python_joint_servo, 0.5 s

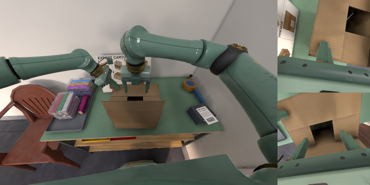R joints 93 19 -81 103 131 -121 134, 417 -33 305, 1 1 -100, -14 -99 -1, 86. L joints 97 33 -106 86 140 -62 -42, 510 69 242, -6 -57 -82, -99 13 -1, 0. Torso joints 378. Base. Head -7 50. Camera 128 -9 630, 64 -8 -77, -12 -99 0
right.servo_j([1.624, 0.328, -1.417, 1.801, 2.283, -2.114, 2.332])
right.gripper.move(0.086)
left.servo_j([1.701, 0.584, -1.844, 1.503, 2.443, -1.083, -0.738])
left.gripper.move(0.000)
torso.move(0.378)
base.move(0.000, 0.000, 0.000)
head.move(-0.121, 0.872)

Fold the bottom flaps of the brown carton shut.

right.servo_j([1.787, 0.257, -1.423, 2.014, 2.448, -2.055, 2.597])
right.gripper.move(0.029)
left.servo_j([1.693, 0.577, -1.850, 1.494, 2.436, -1.081, -0.741])
head.move(-0.118, 0.872)
